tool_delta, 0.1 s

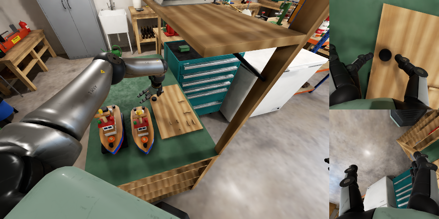R 487 327 77, -1 100 0, -93 -1 37, 126, tips 0 -75 145, 23 74 147, 0 74 147, -23 74 147. L -79 611 687, -18 93 33, 91 3 41, 50, tips 0 35 145, 23 -103 129, 0 -33 146, -23 -100 131. Base. Head 22 47. Camera 1507, 0 74 67, 100 0 0

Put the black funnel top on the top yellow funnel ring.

R500500500500500500500i500500500m500500500r500500500 L495502511500500500500t500500500i500500500m500499500r500497497 B500500500
